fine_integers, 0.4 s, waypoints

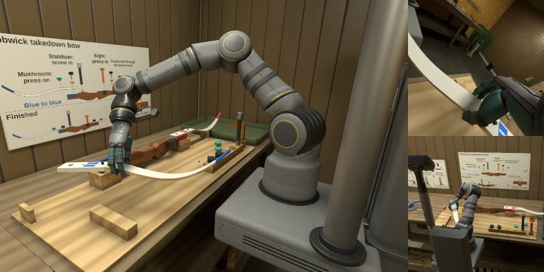R 427 218 130, -6 2 -100, -46 89 4, 31, tips 14 17 105, 19 60 105, 4 61 106. Base. Camera -30 577 388, 50 -82 -29, -85 -53 3
42696,21815,13022,7362,-30026,-510,3075,1377,1733,10452,1866,6034,10516,426,6104,10556,0,0,0

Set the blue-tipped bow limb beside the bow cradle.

46576,23330,13723,-433,-30822,-1041,1590,1586,4576,9469,1734,4195,9970,344,4962,10203,65,84,8
